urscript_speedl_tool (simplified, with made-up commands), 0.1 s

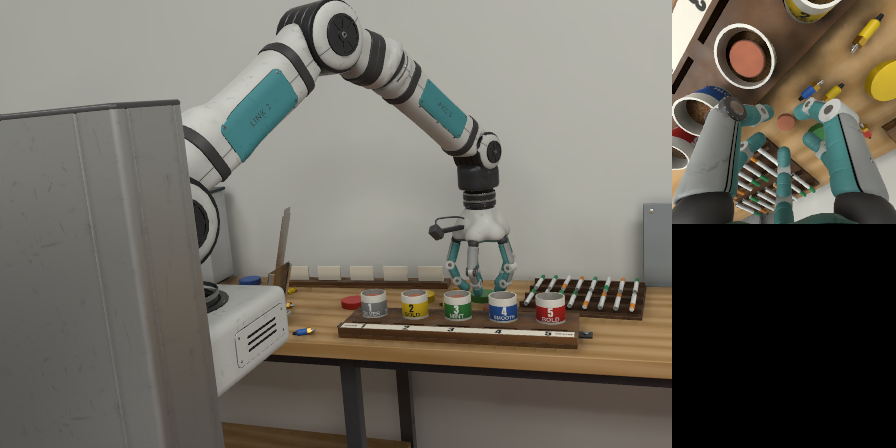R 248 369 1228, 0 100 2, 50 -2 87, 50, tips 0 -33 146, 31 -10 147, 20 26 146, -20 27 146, -31 -10 146. Base. Camera 427, -2 18 98, 100 9 0

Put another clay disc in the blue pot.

speedl(in_tool([0.003, 0.006, 0.032, -0.02, 0.03, 0.08]), a=5)
rq_move(174)
set_thumb([0.000, 0.000, 0.000])
set_index([0.000, 0.000, 0.000])
set_middle([0.000, 0.000, 0.000])
set_ring([0.000, 0.000, 0.000])
set_little([0.000, 0.000, 0.000])
set_base([0.000, 0.000, 0.00])
